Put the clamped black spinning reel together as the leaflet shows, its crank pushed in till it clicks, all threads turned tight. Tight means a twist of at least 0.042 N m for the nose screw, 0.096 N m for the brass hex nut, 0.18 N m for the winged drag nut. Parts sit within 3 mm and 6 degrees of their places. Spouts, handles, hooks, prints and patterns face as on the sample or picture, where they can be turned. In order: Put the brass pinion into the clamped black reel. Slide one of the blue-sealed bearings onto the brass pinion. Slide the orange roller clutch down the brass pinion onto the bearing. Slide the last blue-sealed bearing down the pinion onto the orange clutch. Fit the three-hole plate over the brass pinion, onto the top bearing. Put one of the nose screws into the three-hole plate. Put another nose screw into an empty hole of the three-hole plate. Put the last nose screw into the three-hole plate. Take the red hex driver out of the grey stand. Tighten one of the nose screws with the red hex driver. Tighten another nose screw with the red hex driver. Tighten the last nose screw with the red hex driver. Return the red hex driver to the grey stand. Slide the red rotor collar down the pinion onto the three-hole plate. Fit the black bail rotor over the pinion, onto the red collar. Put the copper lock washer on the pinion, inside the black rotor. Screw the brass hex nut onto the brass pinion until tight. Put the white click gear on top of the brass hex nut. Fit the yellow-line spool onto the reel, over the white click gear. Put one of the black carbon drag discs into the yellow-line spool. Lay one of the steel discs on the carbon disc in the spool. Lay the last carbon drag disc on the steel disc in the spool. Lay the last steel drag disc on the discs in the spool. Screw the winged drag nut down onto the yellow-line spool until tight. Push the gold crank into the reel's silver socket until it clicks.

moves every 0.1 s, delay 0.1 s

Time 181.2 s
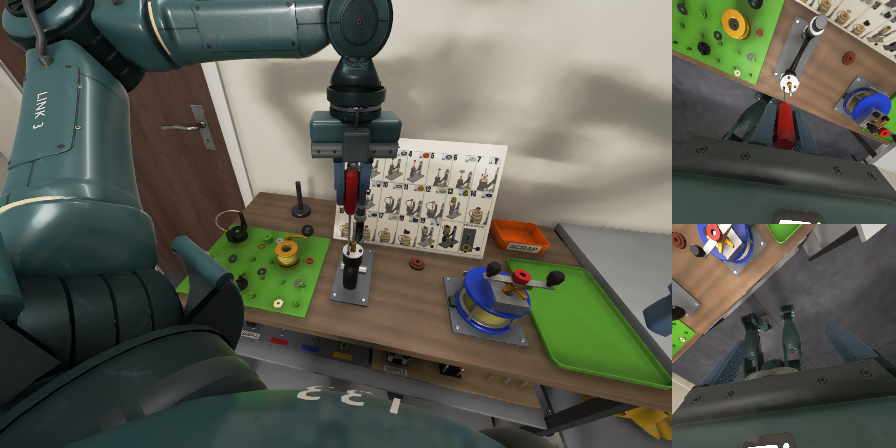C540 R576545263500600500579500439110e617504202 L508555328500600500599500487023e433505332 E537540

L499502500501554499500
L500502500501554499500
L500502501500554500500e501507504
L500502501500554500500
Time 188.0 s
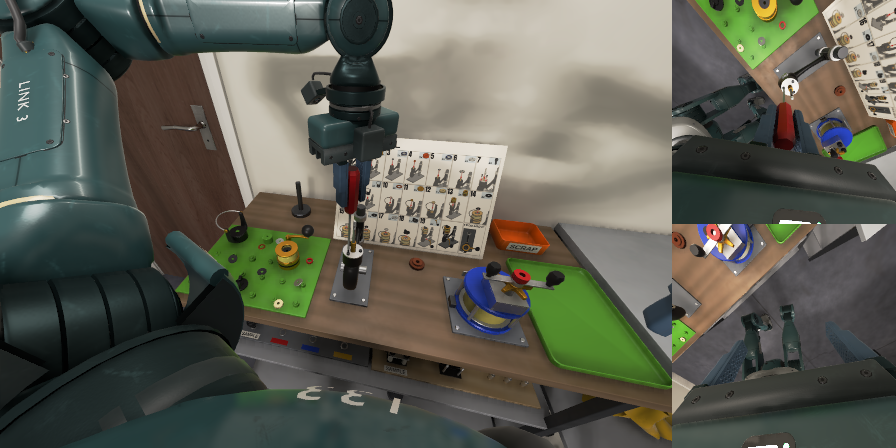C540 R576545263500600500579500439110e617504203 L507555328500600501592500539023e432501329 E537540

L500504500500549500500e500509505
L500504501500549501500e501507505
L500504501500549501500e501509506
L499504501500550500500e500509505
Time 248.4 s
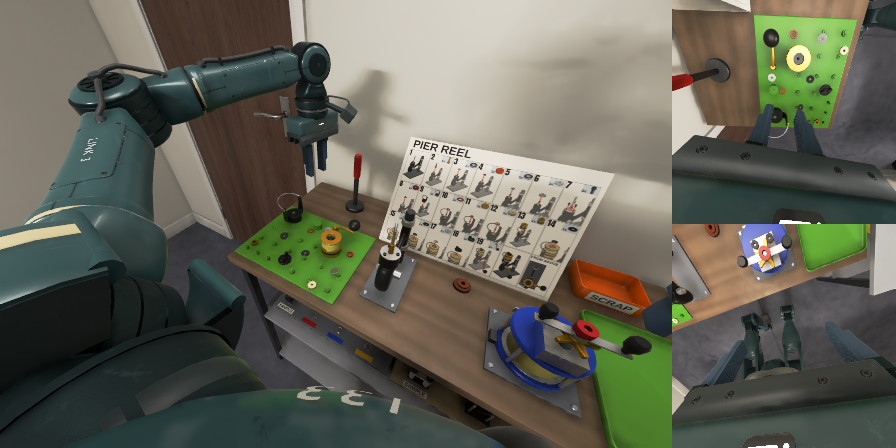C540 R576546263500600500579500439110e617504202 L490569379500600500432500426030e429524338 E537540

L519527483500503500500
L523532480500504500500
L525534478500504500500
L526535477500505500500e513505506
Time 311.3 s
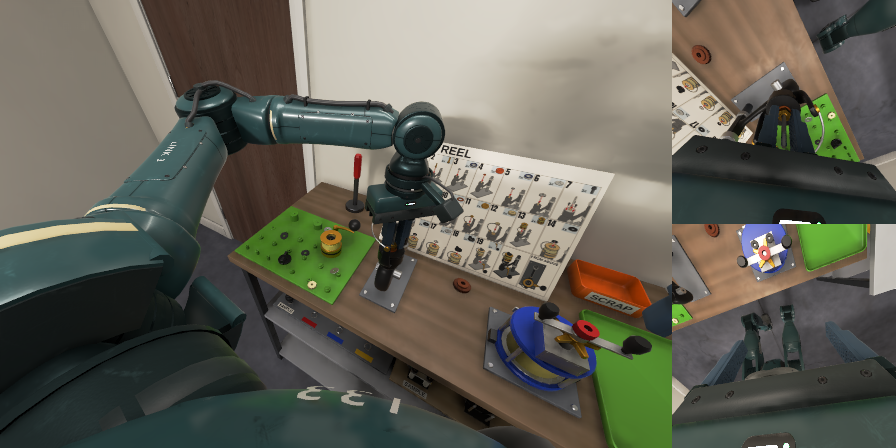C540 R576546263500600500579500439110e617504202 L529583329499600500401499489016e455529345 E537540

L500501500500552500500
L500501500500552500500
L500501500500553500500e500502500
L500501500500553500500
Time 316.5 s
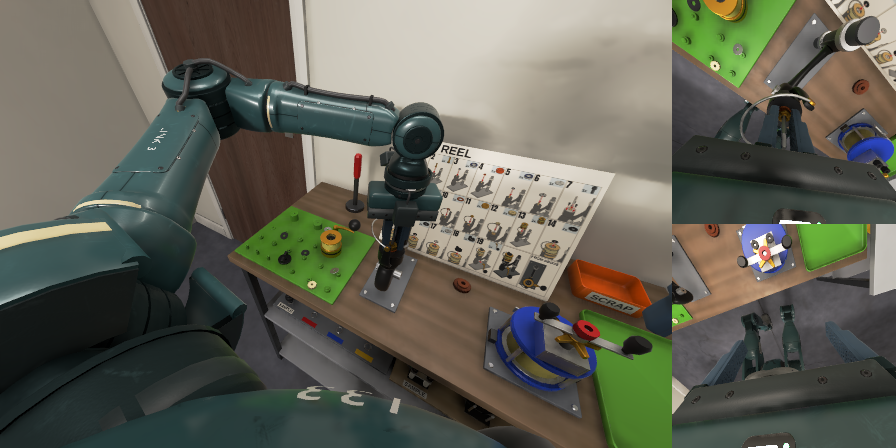C540 R576545263500600500579500439110e617504202 L529583330500600500598500482016e455522343 E537540

L501500499499552500500e500506502
L501500499499552500500
L501500499500551500500e500503501
L500500499500551500500
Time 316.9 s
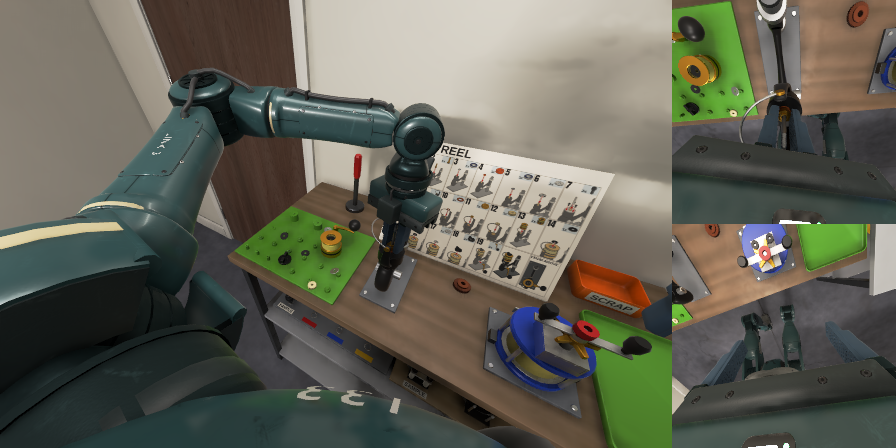C540 R576546263500600500579500439110e617504202 L529583330499600499556500417016e455525344 E537540

L500500499499551500500
L500500499499551500500e500504501
L500500499499551500500
L500500499499552500500
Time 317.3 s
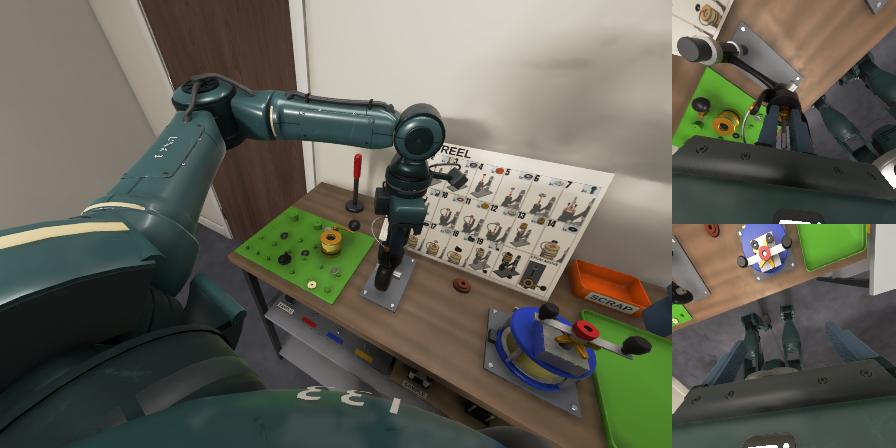C540 R576546263500600500579500439110e617504202 L529583330499600499482499402016e456526344 E537540

L500500499499552500500e500504501
L500500499499552500500
L500500499499542500500
L500500499499526500500
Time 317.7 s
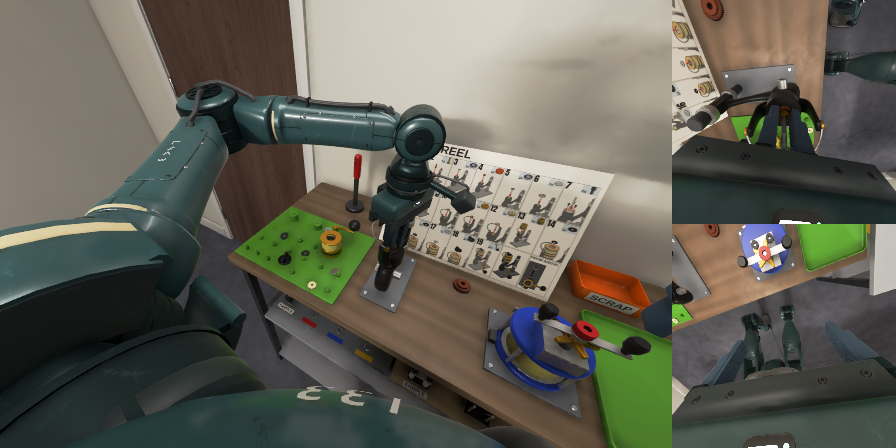C540 R576546263500600500579500439110e617504202 L529583329499600500419499442016e456528345 E537540

L500500500499517500500
L500500500499513500500
L500500500499513500500
L500500500500513500500e499499500
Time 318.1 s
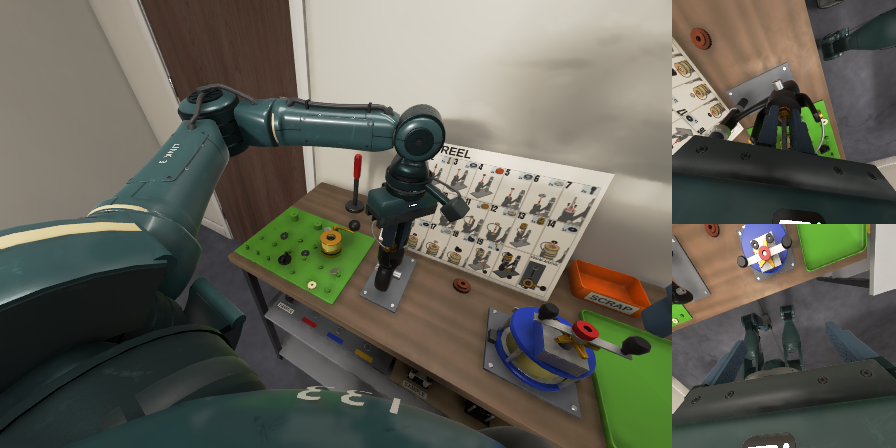C540 R576546263500600500579500439110e617504202 L529583329499600500406499465016e456530345 E537540

L500500500500513500500
L500500500500513500500
L500500500500511500500
L500500500500507500500
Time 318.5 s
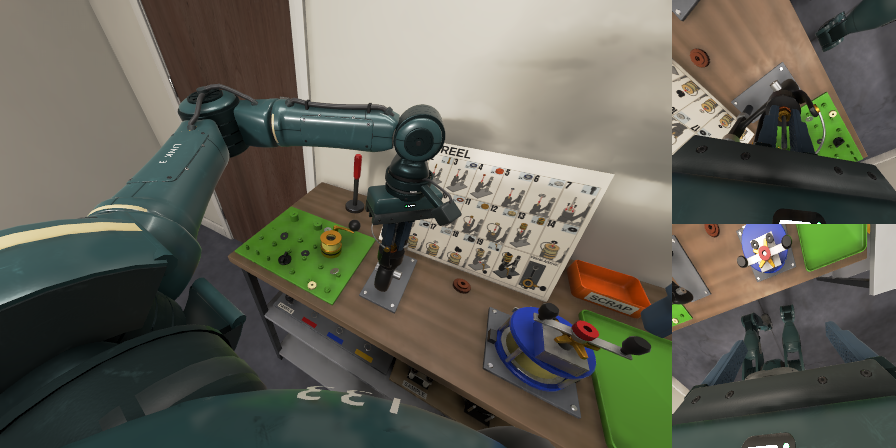C540 R576546263500600500579500439110e617504202 L529583329499600500401499484016e456530345 E537540

L500500500500505500500
L500500500500505500500
L500500500500505500500
L500500500500505500500
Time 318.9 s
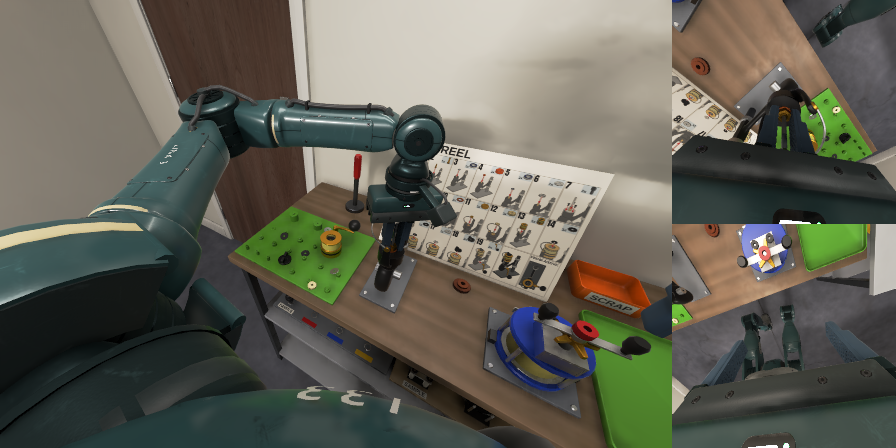C540 R576546263500600500579500439110e617504202 L529583329499600500400499492016e456530345 E537540

L500500500500500500500
hold
hold
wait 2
L500500500500504500500
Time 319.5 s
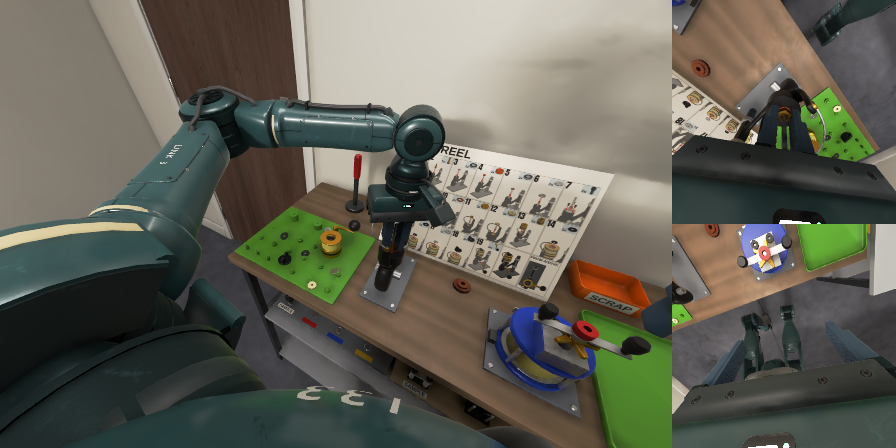C540 R576546263500600500579500439110e617504202 L529583329499600500400499494016e456530345 E537540

L500500500500508500500
L500500500500506500500
L500500500500503500500
hold
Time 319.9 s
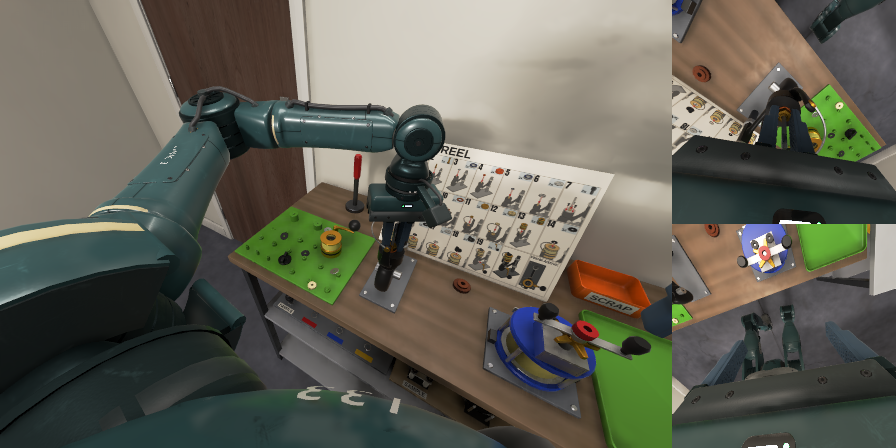C540 R576546263500600500579500439110e617504202 L529583329499600500400499500016e456531345 E537540

hold
L500500500500500500510
L500500500500500500509
hold
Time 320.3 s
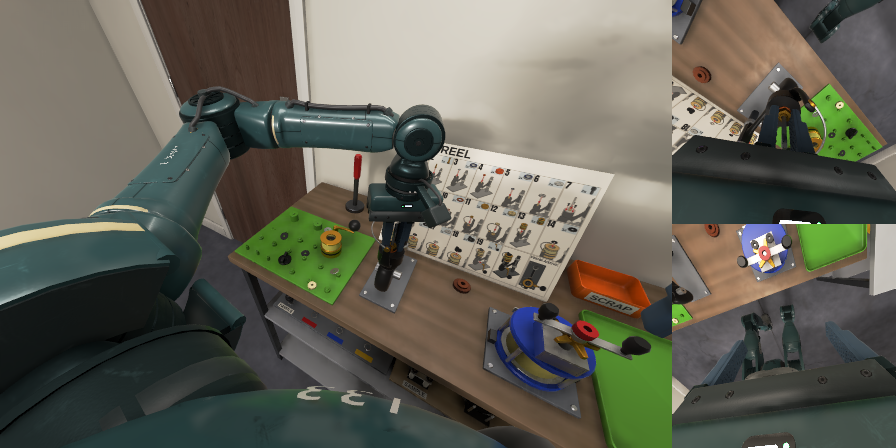C540 R576546263500600500579500439110e617504202 L529583329499600500400499501020e456531345 E537540

hold
L500492500
L500478500
L500466500
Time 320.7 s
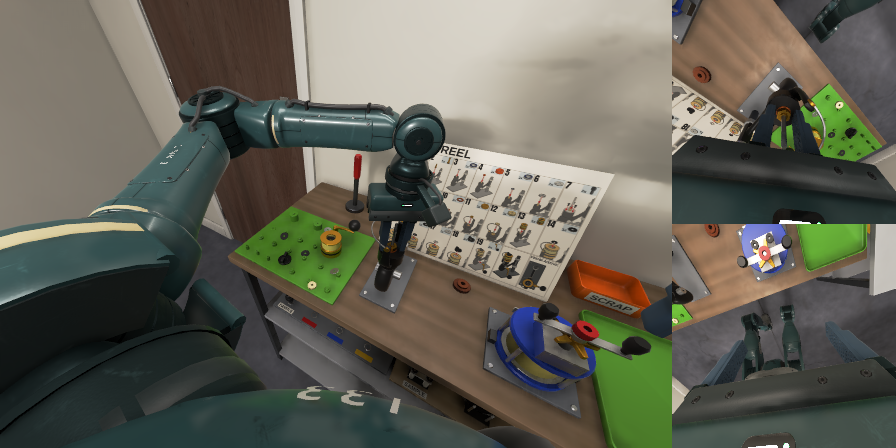C540 R576546263500600500579500439110e617504202 L529582329499600500400499501025e456530345 E537540

L500459500
L492461501500498500507e494483496
L478471502500495500500e480486495
L465485504500492500500
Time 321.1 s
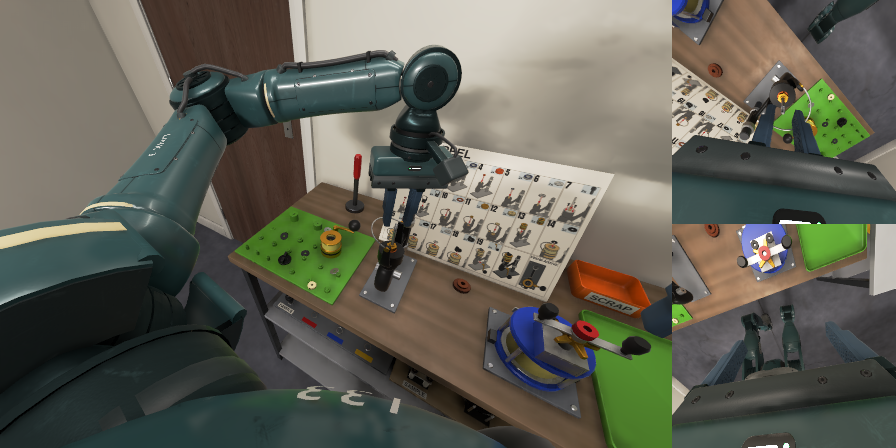C540 R576546263500600500579500439110e617504202 L527566330499600500400499500025e455523344 E537540

L455500505500491500500
L455517506500491500500
L462533505500491500500
L470543504499491500500
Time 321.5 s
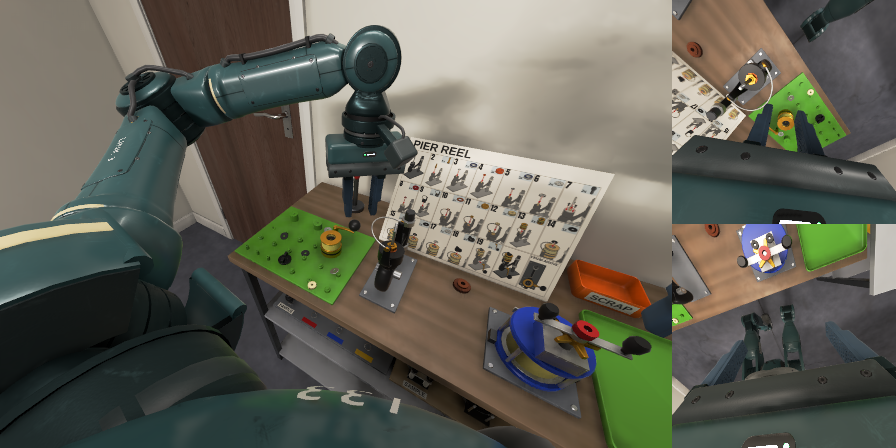C540 R576546263500600500579500439110e617504202 L510565332499600500401499487032e437526341 E537540

L475547503499491500500
L477548503500491500500e474516489
L478548503501491500500
L478549503500491500500
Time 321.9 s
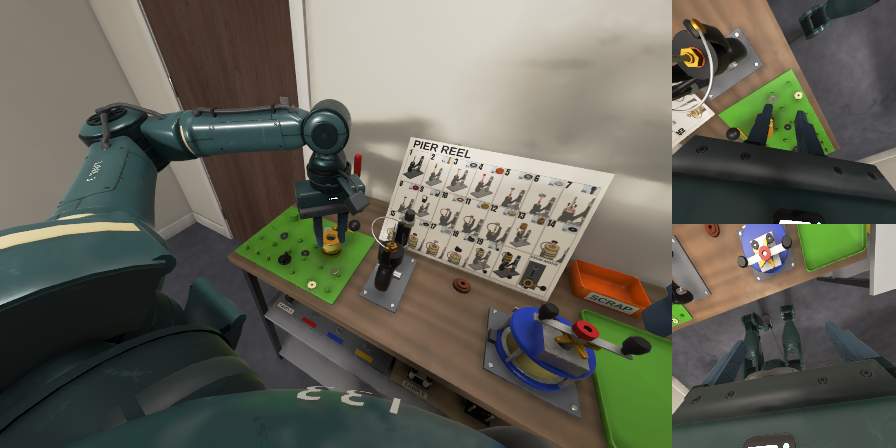C540 R576546263500600500579500439110e617504202 L498585333500600499404500473032e423535337 E537540

L478549503500491500500
L482542503500493500500
L488532501500496500500
L495520501
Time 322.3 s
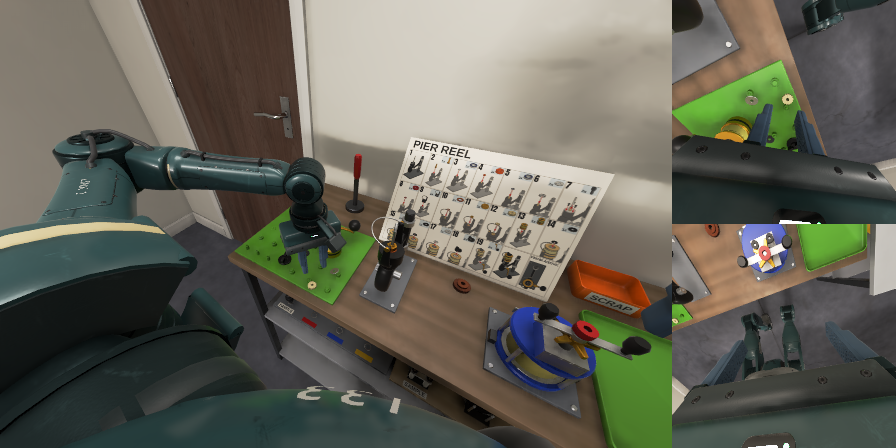C540 R576546263500600500579500439110e617504202 L489606335500600499408500461032e414542332 E537540

L498509500500499500500
hold
hold
hold
